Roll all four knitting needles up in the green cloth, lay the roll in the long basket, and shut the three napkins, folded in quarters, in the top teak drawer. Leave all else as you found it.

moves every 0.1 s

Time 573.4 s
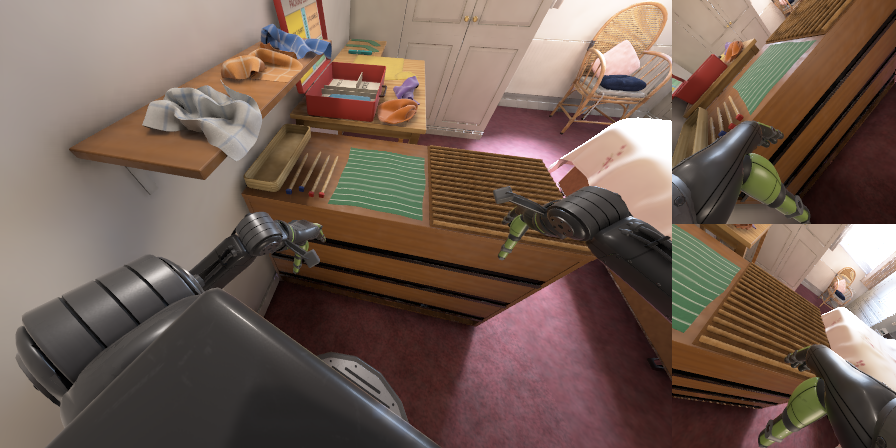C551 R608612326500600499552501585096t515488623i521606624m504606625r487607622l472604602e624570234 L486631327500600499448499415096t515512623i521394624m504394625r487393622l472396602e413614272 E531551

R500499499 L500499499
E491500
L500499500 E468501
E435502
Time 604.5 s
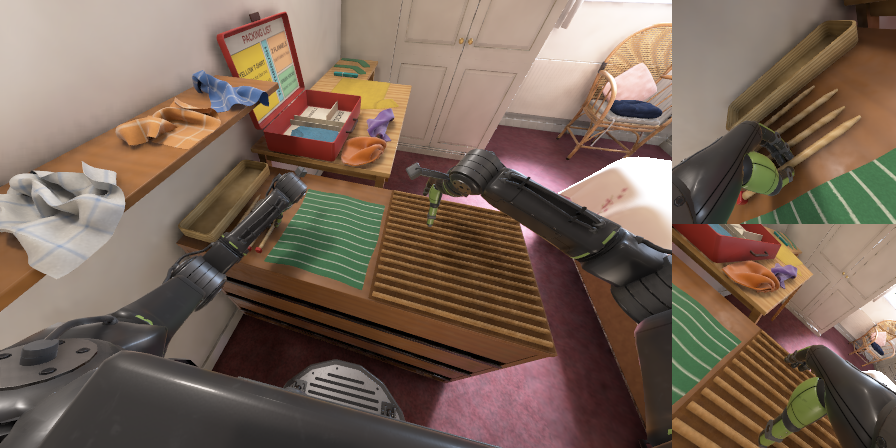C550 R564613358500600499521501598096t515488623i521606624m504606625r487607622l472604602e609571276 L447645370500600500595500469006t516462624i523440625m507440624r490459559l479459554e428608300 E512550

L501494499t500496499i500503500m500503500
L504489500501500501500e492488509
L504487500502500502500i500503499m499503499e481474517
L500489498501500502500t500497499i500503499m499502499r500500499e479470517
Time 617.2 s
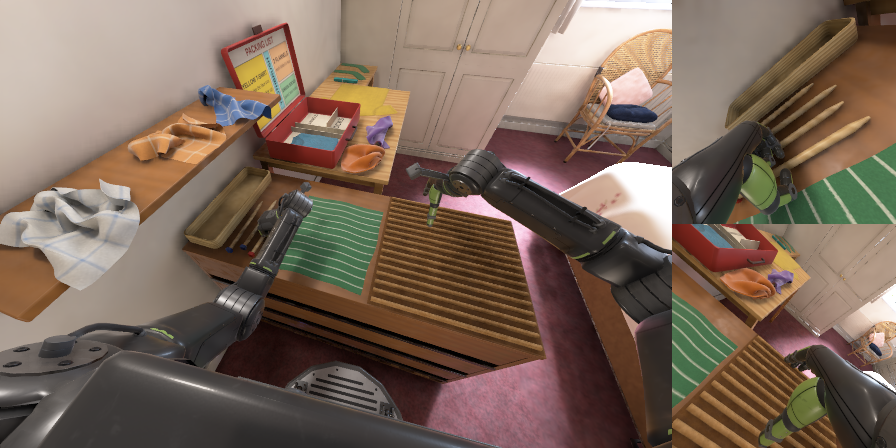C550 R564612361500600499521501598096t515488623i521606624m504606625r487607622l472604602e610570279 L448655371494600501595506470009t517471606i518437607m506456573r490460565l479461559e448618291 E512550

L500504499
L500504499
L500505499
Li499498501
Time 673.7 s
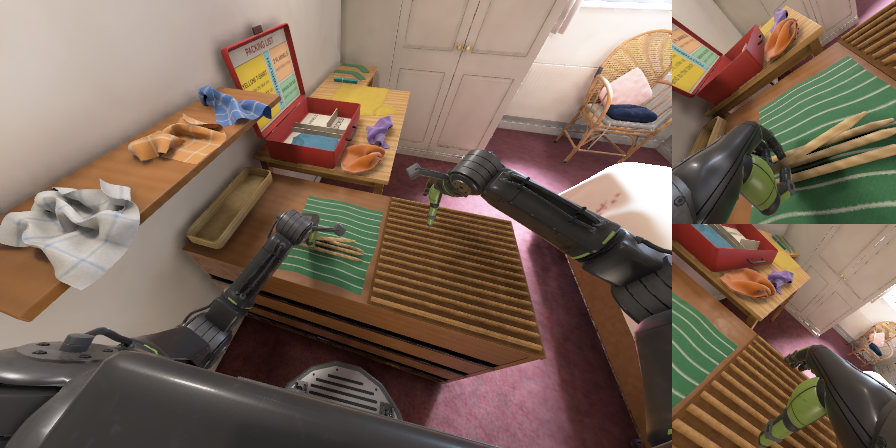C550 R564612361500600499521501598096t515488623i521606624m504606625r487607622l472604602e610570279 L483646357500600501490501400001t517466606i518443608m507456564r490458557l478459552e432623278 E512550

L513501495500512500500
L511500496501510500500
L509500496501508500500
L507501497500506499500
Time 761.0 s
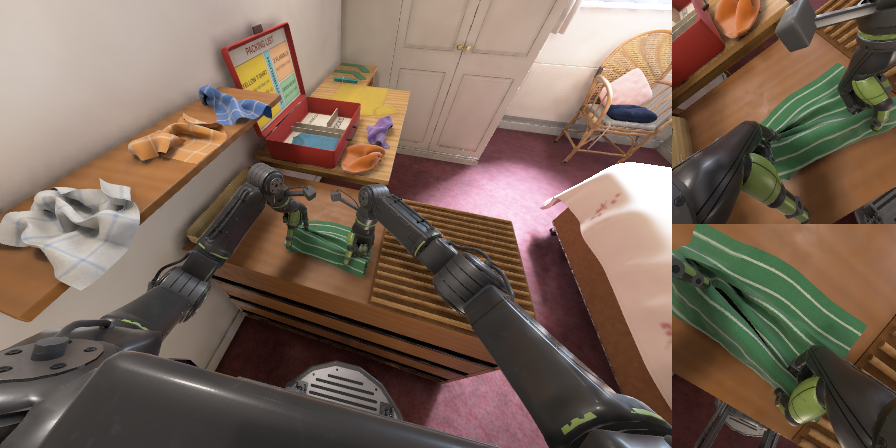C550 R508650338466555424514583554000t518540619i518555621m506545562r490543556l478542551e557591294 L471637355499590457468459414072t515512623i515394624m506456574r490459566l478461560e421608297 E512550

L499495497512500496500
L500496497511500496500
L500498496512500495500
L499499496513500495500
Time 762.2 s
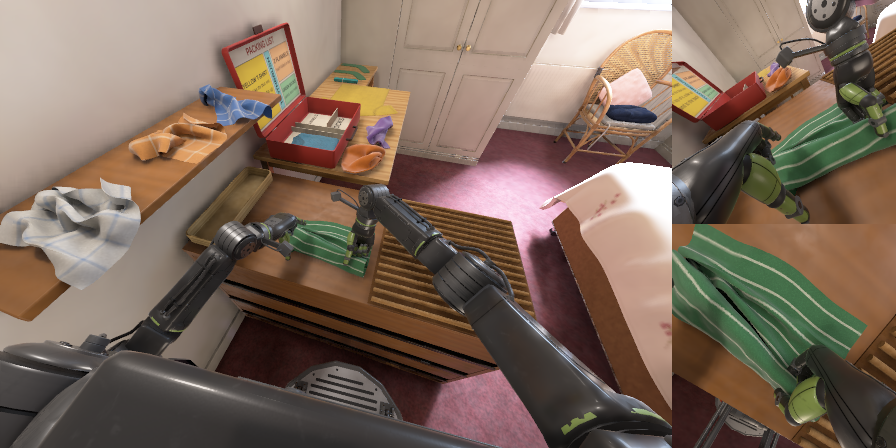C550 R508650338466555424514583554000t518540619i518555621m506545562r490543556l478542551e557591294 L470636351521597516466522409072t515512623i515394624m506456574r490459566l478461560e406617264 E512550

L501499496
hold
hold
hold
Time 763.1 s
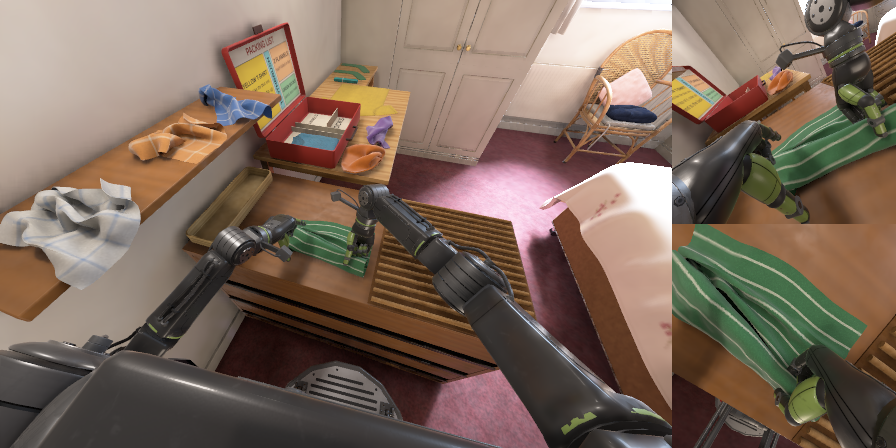C550 R508650338466555424514583554000t518540619i518555621m506545562r490543556l478542551e557591294 L470636350522596519466526409072t515512623i515394624m506456574r490459566l478461560e406617261 E512550

R501497499501500500500t498484506i498518506m500500503r500500503l500500502
R501496500t497458506i497541505m500497507r500498508l500499503
R501495501501500500500t498453501i498544500m500498509r500498506l501498507e503495502
R502496501i499540495m500499508e504494503
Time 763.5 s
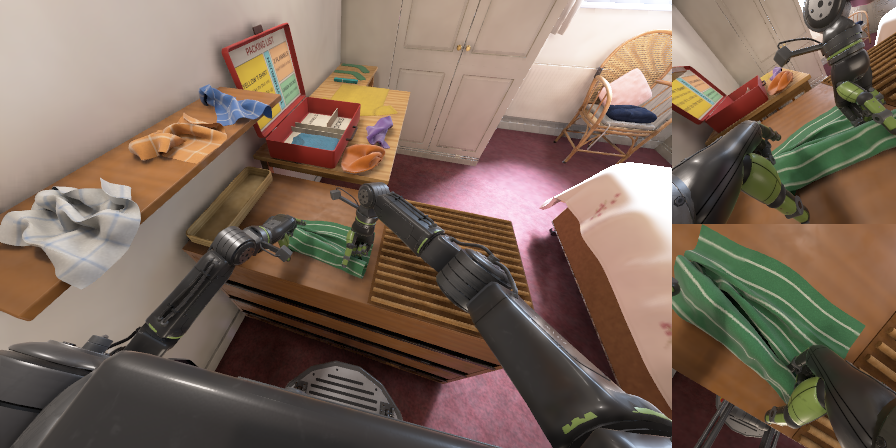C550 R507647338466556424513582555042t515502626i516575628m506543569r490541562l478540555e559589296 L470636350522596519466526410072t515512623i515394624m506456574r490459566l478461560e406617262 E512550

R503499501501500499500i500541491m500501505r500500502e504496502
R503500502t500495499i500541489r500500502l500500502e503496501
R503501502502501499500i500540489r500500502e504497501 L501499501
R504503502i500536489r500500502e504499500
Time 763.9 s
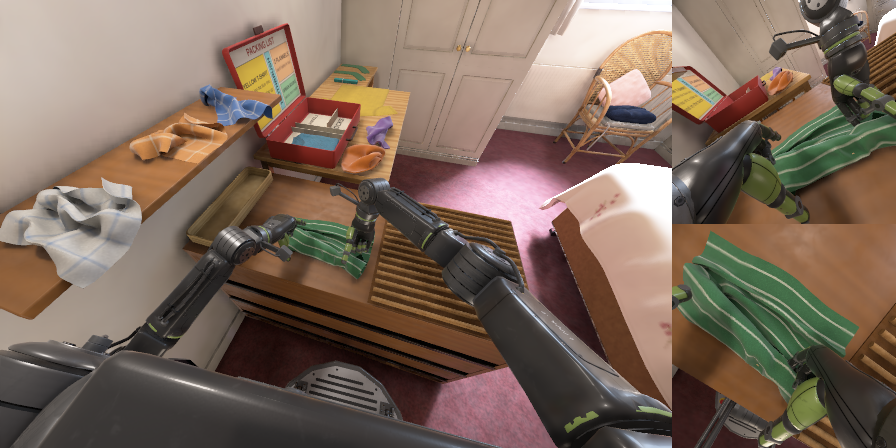C550 R507645340466558426514581557064t515488623i516589626m506544574r490541565l478539559e561586297 L470636350522596519466526410072t515512623i515394624m506456574r490459566l478461560e406617262 E512550

R504504501501500499500i500534489e503500500
R504504501501500499500i500534487
R504503502502501499500
R504504502502501498500
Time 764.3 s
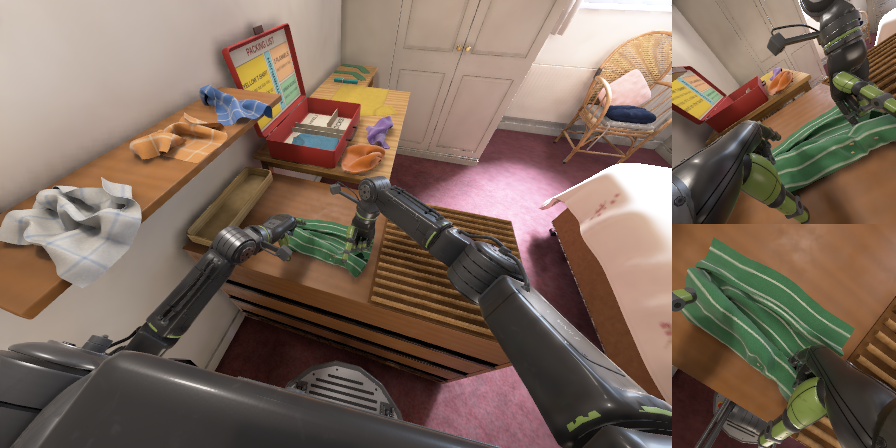C550 R508644339467560427514579559068t515488623i516597624m506544574r490541566l478539559e564587296 L470637349522596520467526409072t515512623i515394624m506456574r490459566l478461560e407618260 E512550

R504504502502500498500i500527490
R504504502502500499500i500524491
R504504501502501499500i500521493
R504503501502501499500i500517494
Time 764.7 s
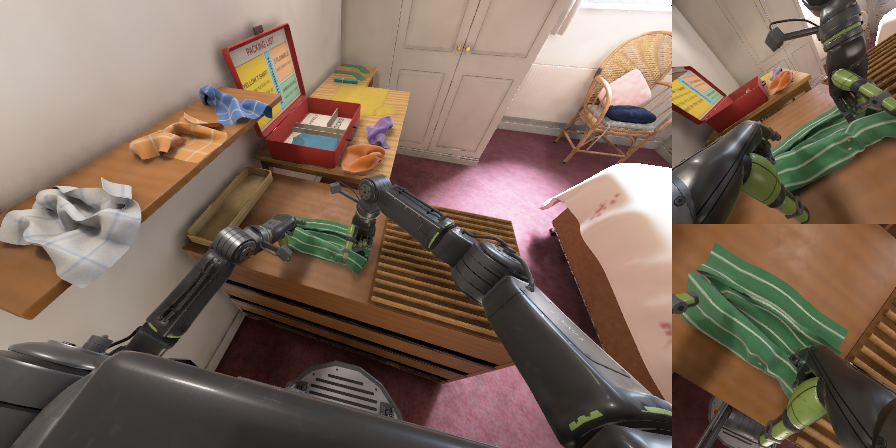C550 R508644340467564430515576563070t515488623i516602624m506544574r490541566l478539559e566587296 L470637349522596520467526409072t515512623i515394624m506456574r490459566l478461560e407618260 E512550

R504503501502500498500i500514495
R504502501502500498500i500512495
R503501501502500499500i500510497
R503500501503500499500i499506498
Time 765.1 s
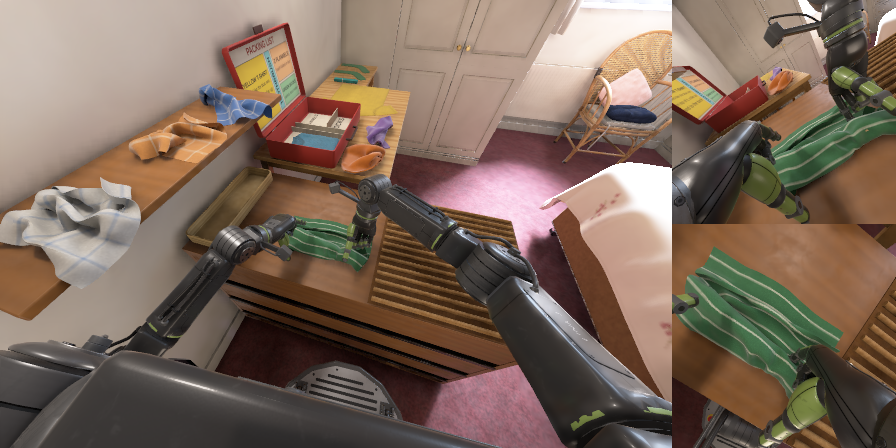C550 R509643341469567433516573566072t515488623i516606623m506544574r490541566l478539559e567587296 L470637349522596519467526409072t515512623i515394624m506456574r490459566l478461560e407618260 E512550

R503499500503500499500i499503499 L501499499
R502498500503501499500i499500500
R501496500504500499500i500497501
R501495500505500499500i500497502
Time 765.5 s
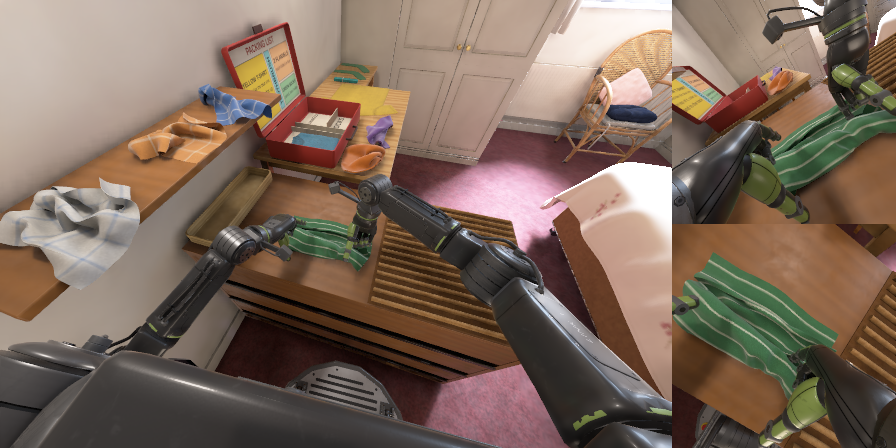C550 R509643341470572437517569570073t515488623i515607623m506544574r490541566l478539559e569587295 L470637348522596519467526409072t515512623i515394624m506456574r490459566l478461560e407618259 E512550

R502495500505500499500i500499501
R501496499505500499500
R501496499505500499500
R501495499505500499500
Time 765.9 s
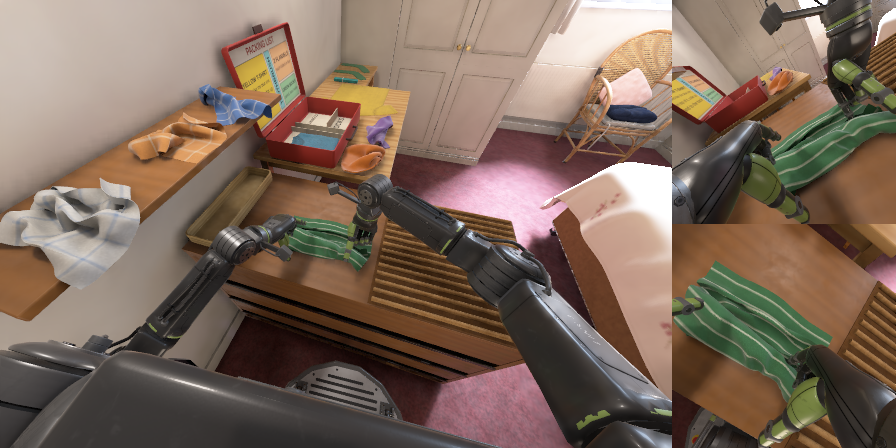C550 R510642341471577443519563575072t515488623i515606624m506544574r490541566l478539559e572587294 L470637348522596519467526409072t515512623i515394624m506456574r490459566l478461560e407618259 E512550

R501494499507500498500
R500494498508499498500
R500494497509499498500
R500493496509499497500
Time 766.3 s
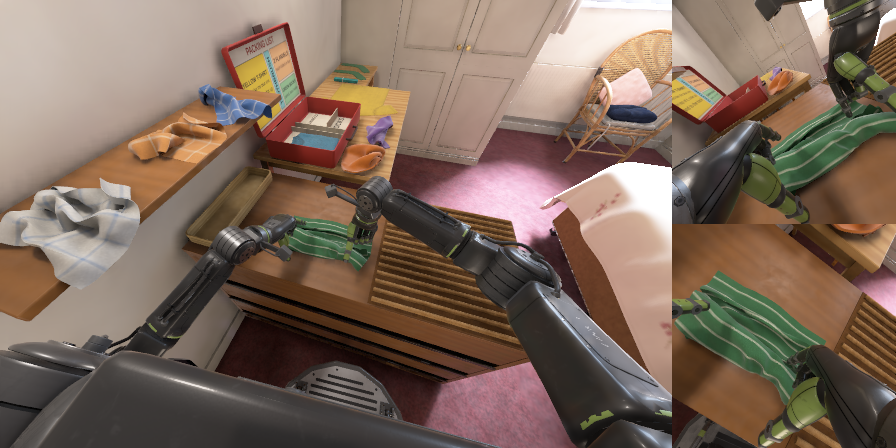C550 R510640341474584452520553582072t515488623i515606624m506544574r490541566l478539559e576587293 L470637348522596519467526409072t515512623i515394624m506456574r490459566l478461560e407618259 E512550

R501493496510498497500
R500493497511498497500 L500499499
R500494496511498497500 L499499498501501500500
R500495496511498497500 L499499497502502500500
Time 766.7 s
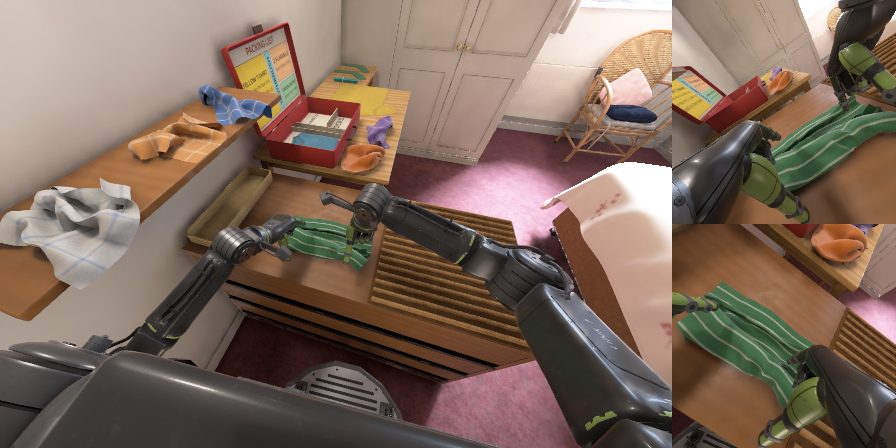C550 R510638341479592466520538590072t515488623i515606624m506544574r490541566l478539559e580587292 L470637348522596520467526410072t515512623i515394624m506456574r490459566l478461560e406618259 E512550

R500497496511498497500 L498499497502502501500
R500498495511498497500 L498500497502502501500
R499498494512498497500 L498500497502502500500
R498499494513498497500 L498500497502502500500
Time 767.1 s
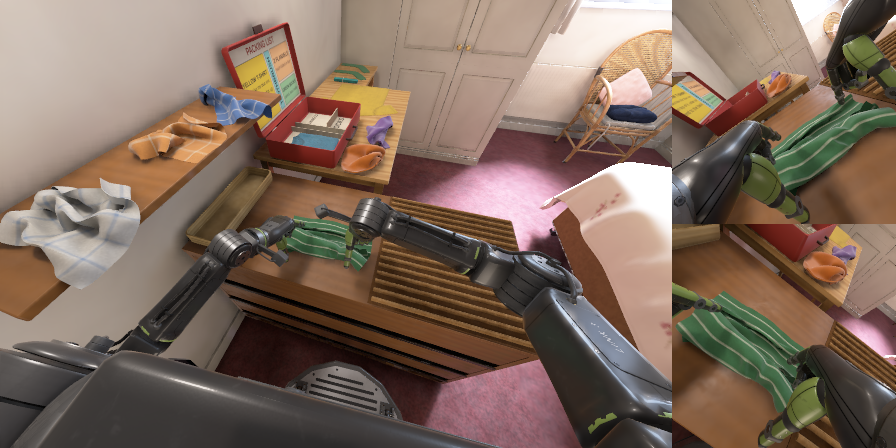C550 R510637340484597482518521596072t515488623i515606624m506544574r490541566l478539559e582588290 L469637347522595522464529411072t515512623i515394624m506456574r490459566l478461560e404617257 E512550

R499500493513498496500 L497499497503502501500
R499501491513498496500 L497500496503502501500
R498500490514498496500 L498500496503502500500
R497500490514497497500 L498500496503503500500
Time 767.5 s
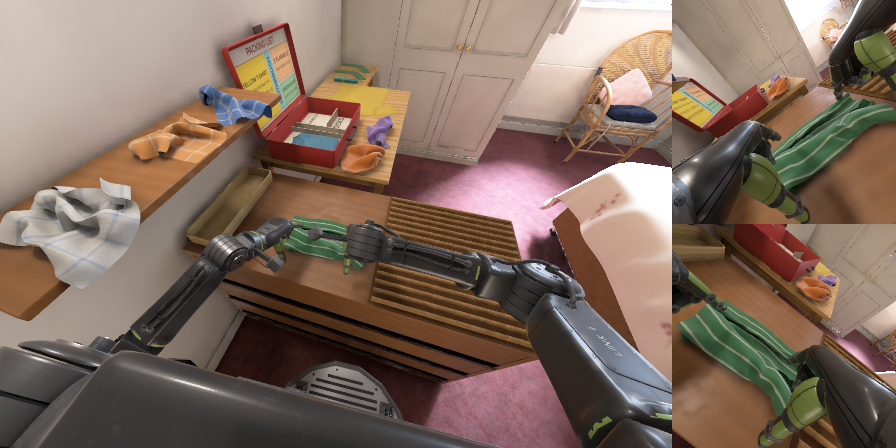C550 R509637338490600502516500599072t515488623i515606624m506544574r490541566l478539559e584590288 L468638346522594525461532414072t515512623i515394624m506456574r490459566l478461560e402615255 E512550

R497501490514497497500 L497500496503503501500
R498501489514498496500 L497499497502502501500
R498501490513498496500 L498499497502502500500
R497501491512498497500 L498499497503502500500
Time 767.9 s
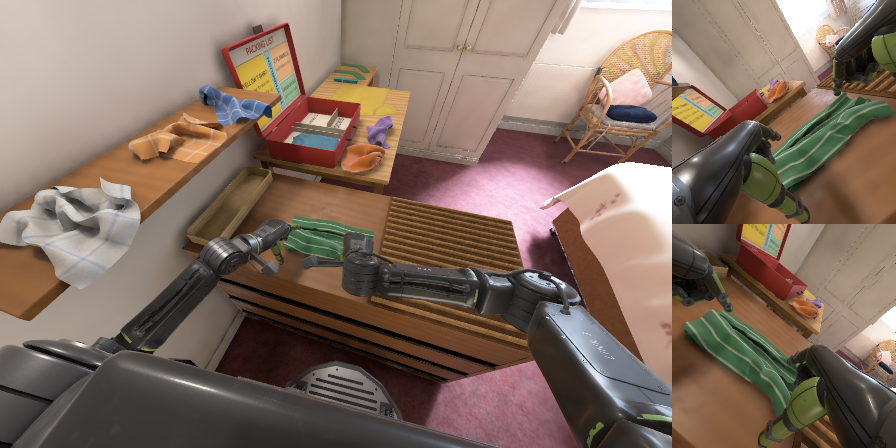C550 R508638335495597522512479597072t515488623i515606624m506544574r490541566l478539559e584594286 L466638345523593528457535417072t515512623i515394624m506456574r490459566l478461560e399613253 E512550

R497501491511498498500 L498500497
R498500492509499498500 L499500498502501501500
R500500494507499498500 L499499498
R500500496505499499500 L500499498501501500500
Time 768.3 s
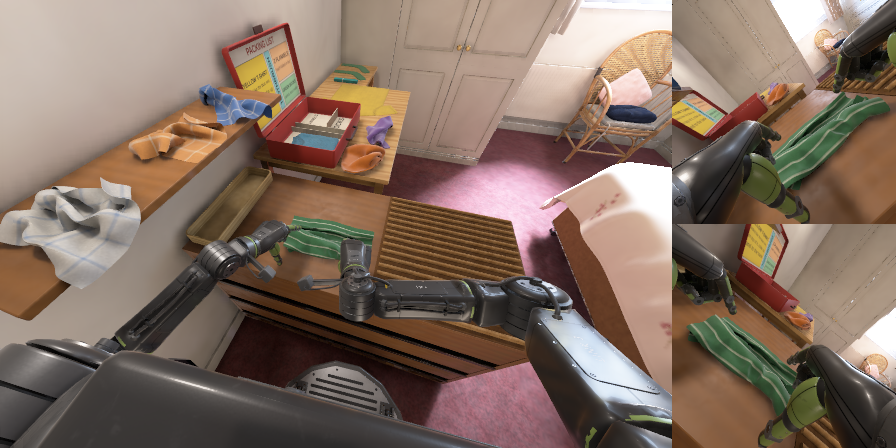C550 R507638332497593535509465593072t515488623i515606624m506544574r490541566l478539559e583596285 L465638345522593530456537418072t515512623i515394624m506456574r490459566l478461560e397612252 E512550

R500500498 L500499499
R500499499501500500500
hold
hold
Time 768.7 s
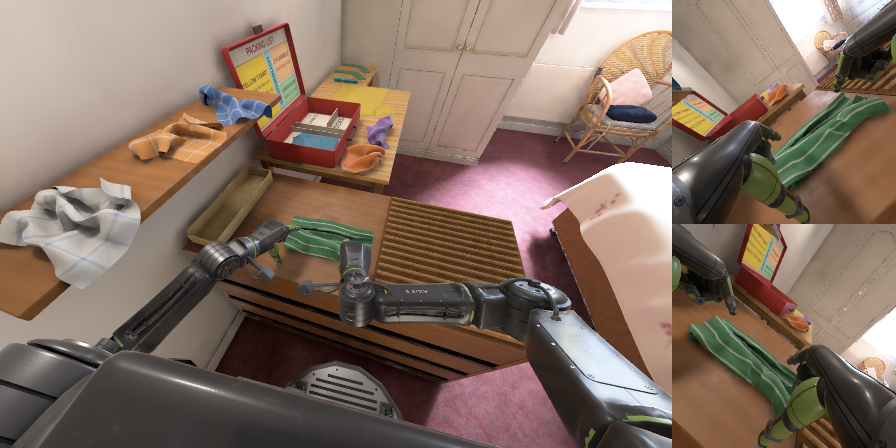C550 R507638332498593538508463592072t515488623i515606624m506544574r490541566l478539559e583597284 L465638345523593530455538419072t515512623i515394624m506456574r490459566l478461560e397612252 E512550

Lt504498501i501498499
Lt530479502i502494498m499499514r500501504
Lt555449491i506477488m497476543r499496528l500501511
Lt553423471i509468480m497424545r495458553l493481539
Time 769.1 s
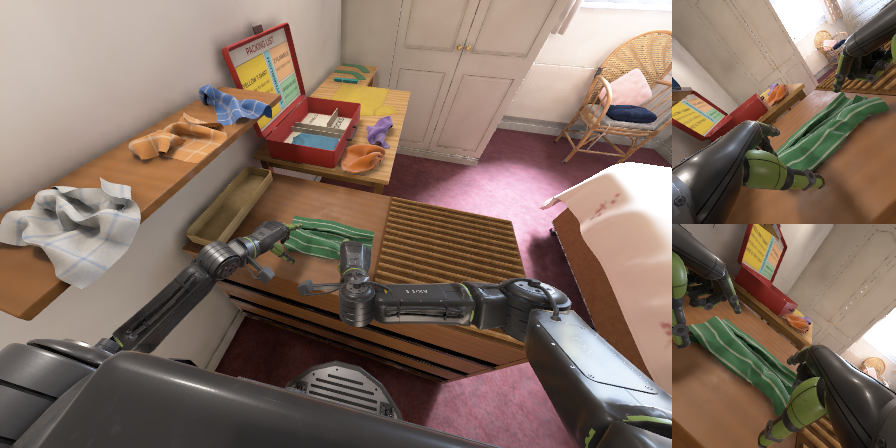C550 R507638332498593538508463592072t515488623i515606624m506544574r490541566l478539559e583597284 L465638345523593530455538419056t549490624i518386620m505453596r490461576l479462563e397612252 E512550

Lt517414455i509473479m499396509r493405531l483439538
Lt484433461i505485486m501420481r494404498l481422513
Ll488443489
Lt488489494i501496495l496475483
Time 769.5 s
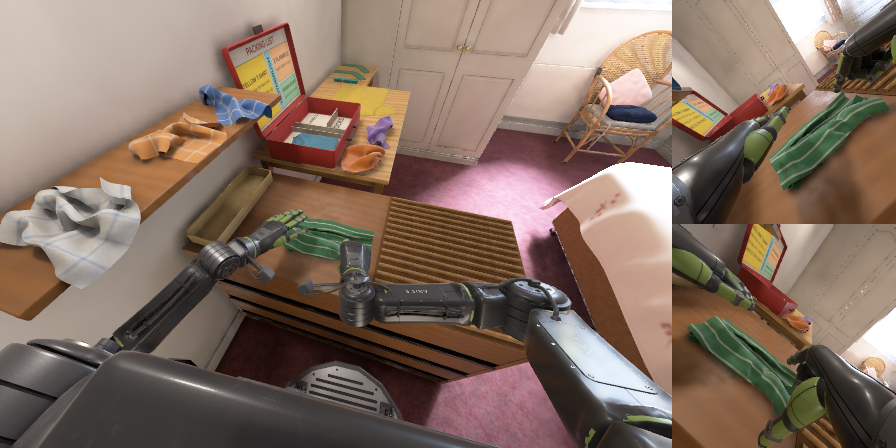C550 R507638332498593538508463592072t515488623i515606624m506544574r490541566l478539559e583597284 L465638345523593530455538419030t562400576i526361602m504349604r483359602l460386595e397612252 E512550

Lt493497499r500496495l500492491
Rt503502501i501502499 Li501497496m500499499l501495495
Rt530521502i502506498m499501514r500499504l501499501 Lt498499499
Rt555551491i506523488m498525543r499506531l500499514
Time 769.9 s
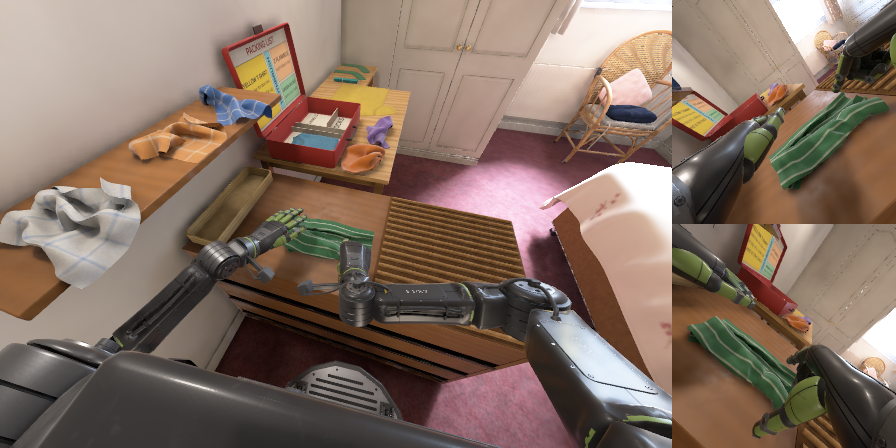C550 R507638332498593538508463592062t536500625i517609623m505544585r490540570l479539561e583597284 L465638345523593530455538419028t555396574i527360602m504346602r482355598l460377585e397612252 E512550

Rt553577471i509531480m498576545r495546553l493518538
Rt518586455i509527479m499604509r493590534l483559538
Rt484567461i506516485m500579481r494590499l478579509
Ri502508492r498555478l486558488
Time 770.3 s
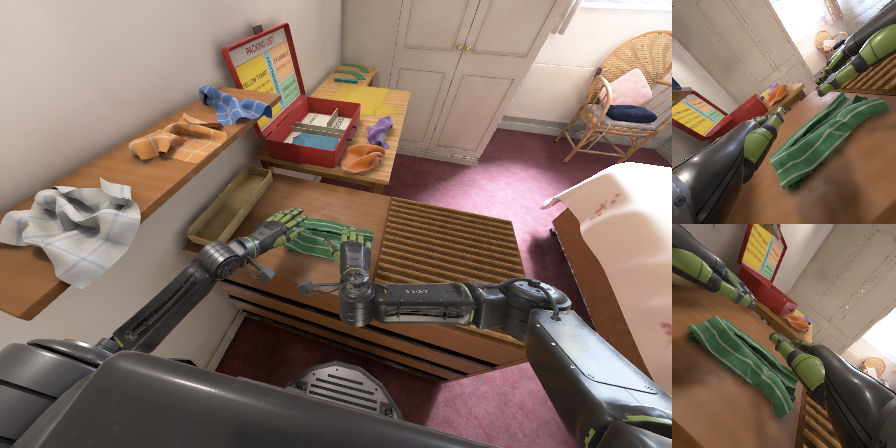C550 R507638332498593538508463592032t566597577i526638603m504649607r483632609l459608598e583597284 L465638345523593530455538419028t556396574i527360602m504346602r482355597l460377585e397612252 E512550

Rt485512494i501505495m500509491l497523487
Rt493504499i500504496r500507493l502508493
R500503499i500503496l502505495 L502502499
R499509499502500500500i500503497e497501500 L502508498501501499500
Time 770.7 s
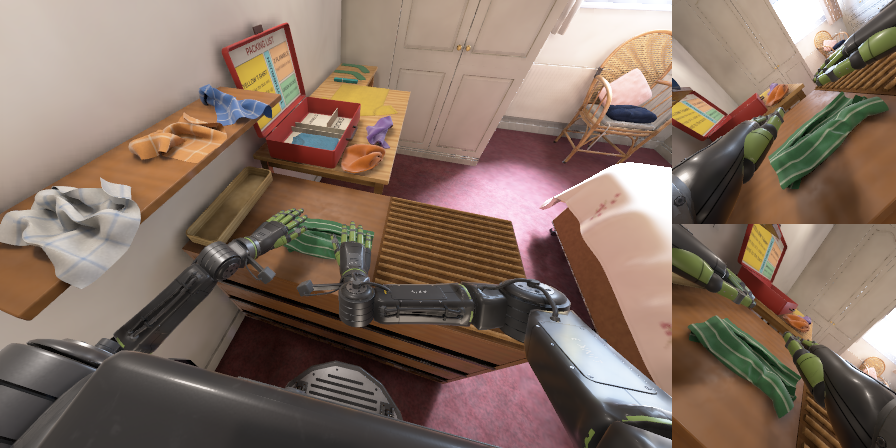C550 R507639332498592538508462592029t556604575i526642599m504654602r483644598l460622586e583597284 L466639345523592530455538419028t556396574i527360601m504346602r482355597l460377585e397612252 E512550

R497515498503499500500 L503514496503501498500
R495519498504499500500t501500500 L503519495504500498500
R494522497505499500500 L505522494504500498500
R495523497505499500500t501500500i500499500 L505524494504501497500
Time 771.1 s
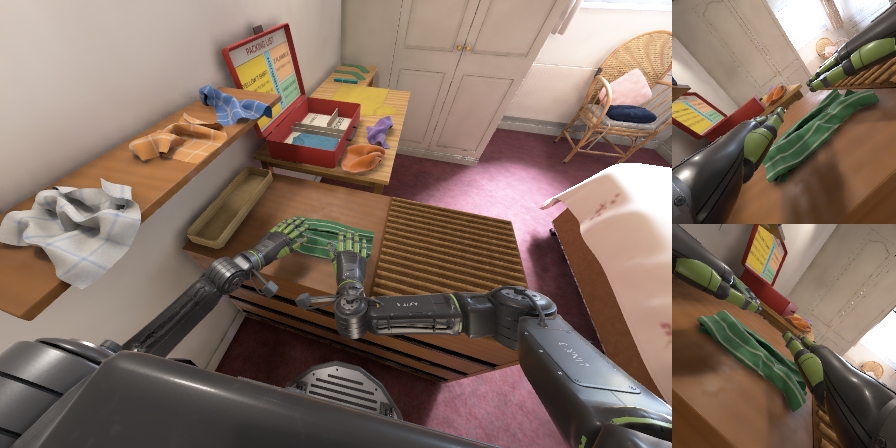C550 R504647333498590544508456590031t557603575i527644596m504654602r483644598l460623585e580600283 L467647345527590535455544422028t556396574i527360601m504346602r482355597l461377585e398613249 E512550

R495524497505499500500t499500500e491511494 L504524495504501497500
R495523498505499500500t500500499e490510495 L504523495503501498500
R496521498504499501500t499500500e491509495 L504521496503501498500
R497518499 L503517497
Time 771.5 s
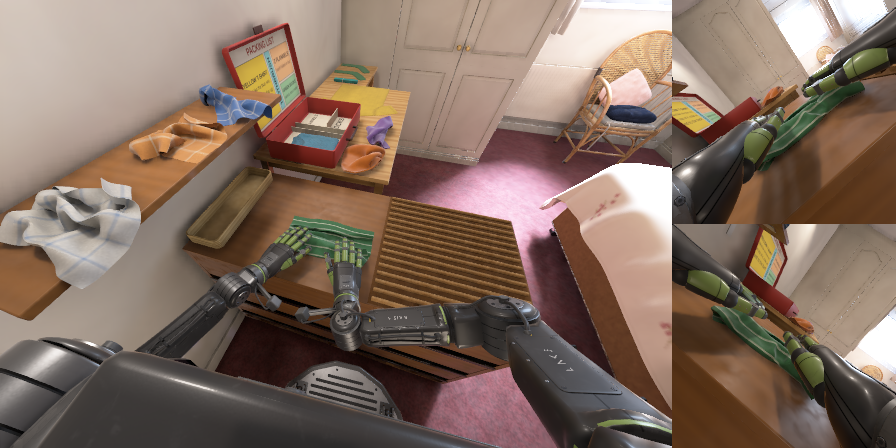C550 R502657332497587549507451587030t556604574i527643596m504654602r483644598l460623585e576605281 L468657343531587539456549425028t556396574i527360601m504346602r482355597l461377585e400614246 E512550

R499514499501500500500 L502513498501500499500
R500511499501500500500 L501510499
R501509500 L501509500
R501507500 L501508500
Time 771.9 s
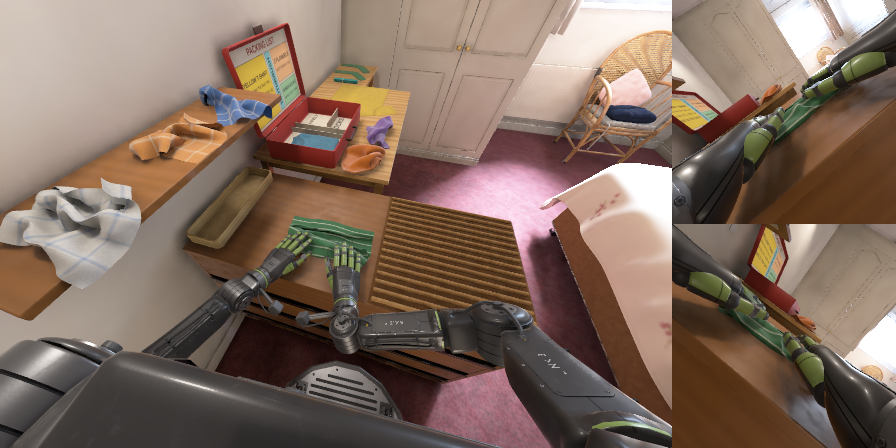C550 R502662332497586550507450586030t555604575i527643596m504654602r483644598l460623585e574607279 L469662343531586539456550425028t556396574i527360601m504346602r482355597l461377585e401615246 E512550

R501506500 L500507500
R501506500 L500506500i500497496
R501505500 L501504500
R501503500 L501503501
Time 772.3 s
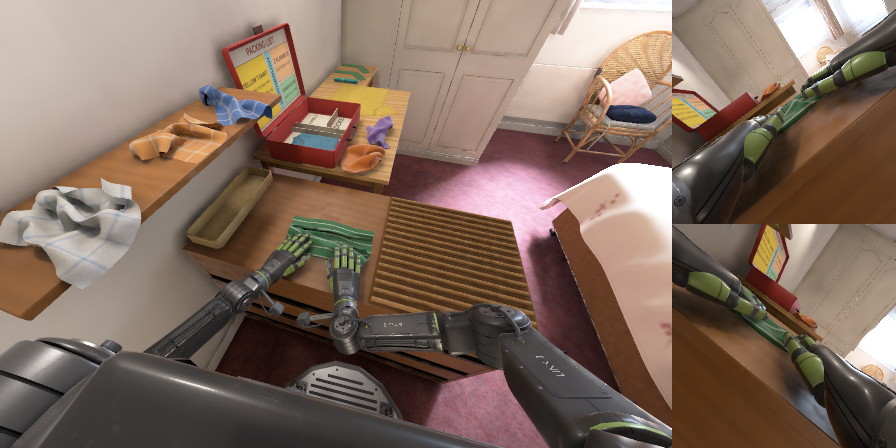C550 R502665333497586550507450586030t555604575i527644596m504654602r483644598l460623585e573608278 L469665343531586539456550425028t556396574i526360601m504346601r483355597l461377585e401616247 E512550

R501502501i500500501 L501502501
R501501502 L501500502
R501500503 L502499503
R502500505 L502499505
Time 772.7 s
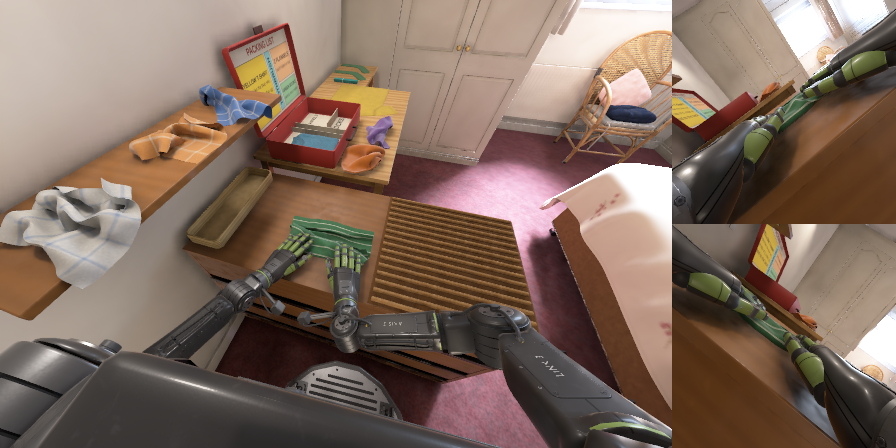C550 R502665334497586550507450586031t555604575i527645595m504654602r483644598l460623585e573608278 L469665344531586539456550425028t556396574i526360601m504346602r483355597l460377585e402616248 E512550

R503500507i500498503 L503499507
R504500509l500499501e500495505 L503500508
R504500510 L504500509l500500499
R503500510i500497502 L504499510
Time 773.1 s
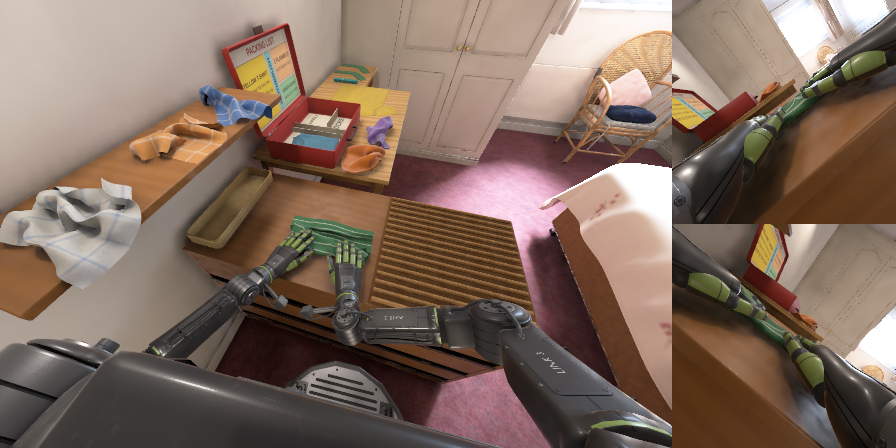C550 R503665338497586551507450586031t555604575i526644596m504654602r483644598l460622585e573607280 L470665348531586539456550425028t556396574i526360601m504346601r483355597l461378586e403617251 E512550

R504500511 L504499511l500501500
R504499511 L504499511l500501501
R504499511 L504499511
R505499511 L504499511l499497496
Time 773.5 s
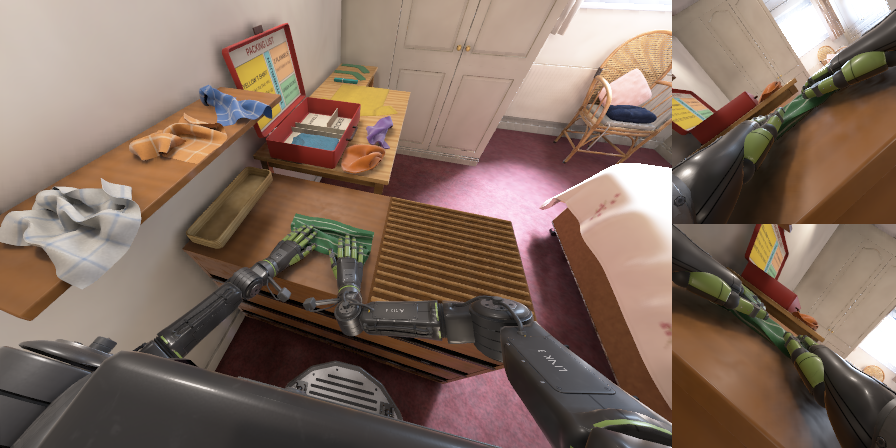C550 R505666343497586550507450586029t555604575i527642598m504654602r483644598l460622585e574605281 L472665353531586539456550425028t556396574i526360601m504346602r483355597l461380589e404617256 E512550

R505499511i500501500 L504500511l499497495
R504499511 L504500510l499496494
R503499510i500501499 L504499509i500496496l499500498
R503498508e499496505 L504498508l500501500
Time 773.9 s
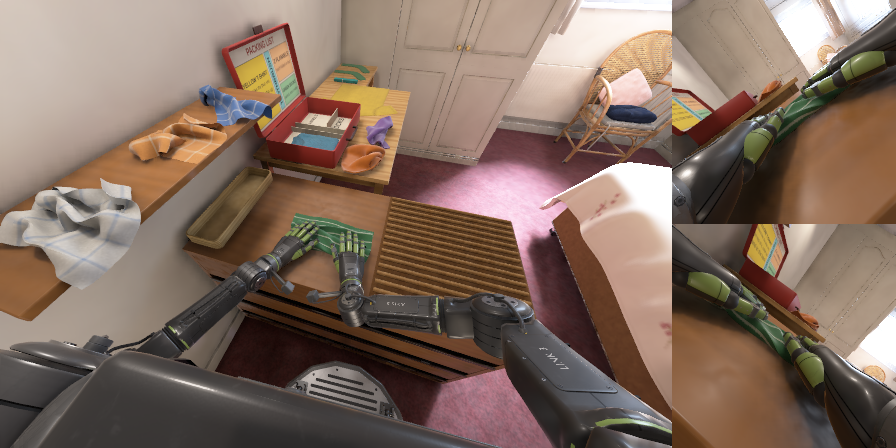C550 R506666347497587550507450587030t555604575i527643597m504654602r483644598l460622586e574605281 L473666358531587539456550425029t556396574i526357598m504346602r483355597l460379588e406617261 E512550

R503498506e499496505 L503498507
R503499505 L502499505i500499498l499497496
R502499503 L501500503i500500499l499496494
R501499501 Li500501500l499496494
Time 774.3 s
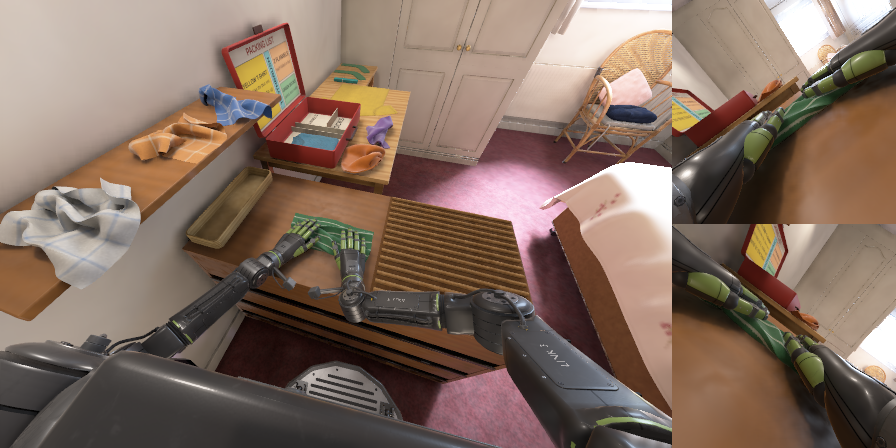C550 R507665349497587550507450586030t555604575i527643597m504654602r483644598l460622586e574603283 L474666360531587539456550425030t556396574i526356596m504346602r483355597l460379588e407618263 E512550

Ll499497494
L501498499l500500499
Ll500501500
Li500499500l500501501
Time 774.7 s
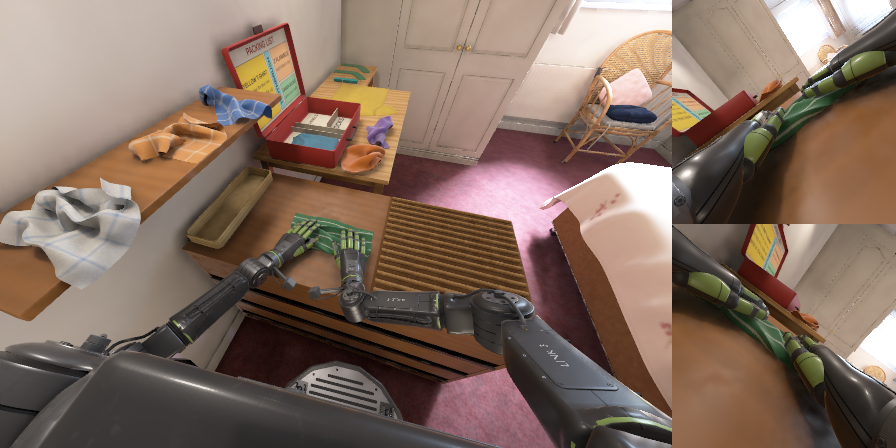C550 R507665349497586550507450586030t555604575i527643597m504654602r483644598l460622586e573603283 L474665360531587539456550425030t556396574i526357597m504346602r483355597l461380589e407618263 E512550

R501500500 L501500500l499497496
R501501500 L501501500l499496495
R501501500 L501502501l499496494
R501502501 L501502501l500497495
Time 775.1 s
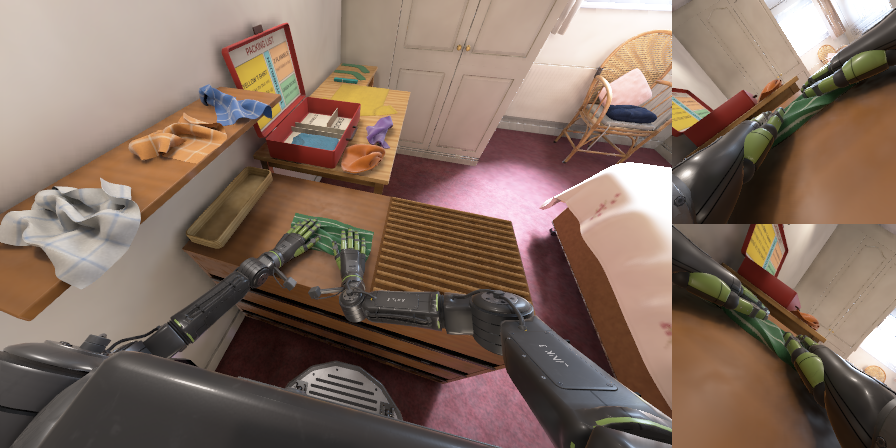C550 R507666350497586550507450586030t555604575i527643597m504654602r483644598l460622586e573603283 L474666360531587539456550425030t556396574i526356597m504346602r483355597l460378587e407618264 E512550

L501502501l500499497
R501500501 L501501501l499497495
R502500503 L502500502l499499496
R502500504 L502500503
